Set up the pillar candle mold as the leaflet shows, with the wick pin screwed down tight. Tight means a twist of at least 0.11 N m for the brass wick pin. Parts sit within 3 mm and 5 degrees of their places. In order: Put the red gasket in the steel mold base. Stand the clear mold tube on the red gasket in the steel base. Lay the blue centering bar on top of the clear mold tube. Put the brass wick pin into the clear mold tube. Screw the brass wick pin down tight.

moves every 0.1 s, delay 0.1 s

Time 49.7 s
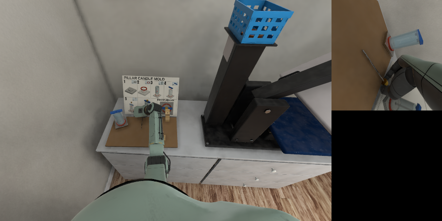C549 R447696414502582557400500503005t520538648i522573650m508552585r487548575e484648300

Rt502516495m500500496r500501497
Rm500500496r500501497
Rm500500496r500501497
R500496500
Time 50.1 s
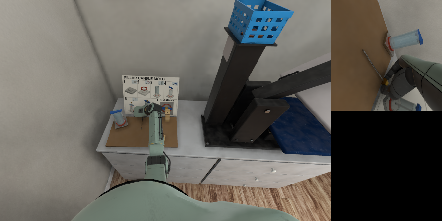C549 R447696414502582557400500503005t519538648i521573650m508553579r486549571e484648300

R500489499m500501497r500501497
R500486495501502500500
R500488487501504500500
R499492478501508500500r500501499
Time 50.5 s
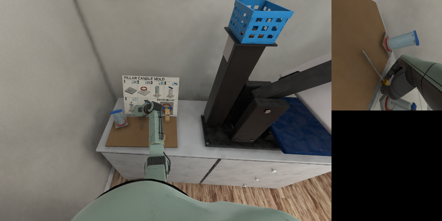C549 R447691413503582558400500505006t519538648i521573650m508554576r486550568e484651296

R499497469502511499500
R499500461503513499500
R499500458504515499500
R500500461504514499500
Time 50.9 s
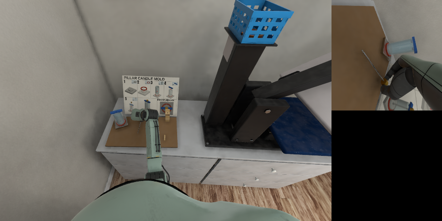C549 R447690398514580559402500522006t519538648i521573650m508554576r486551567e483660276

R500500466503512499500
R500502476501509500500
R499505486501505500500
R500505494500502499500
